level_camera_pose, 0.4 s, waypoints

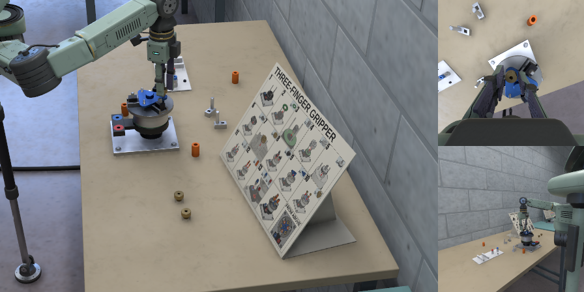R -126 978 1646, 0 100 0, -30 0 -95, 28. Base. Camera 1139, 1 58 81, 100 -3 0
R468744661500600500470500405028 B500500500

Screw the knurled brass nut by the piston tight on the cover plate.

R469744661500600500525500403015
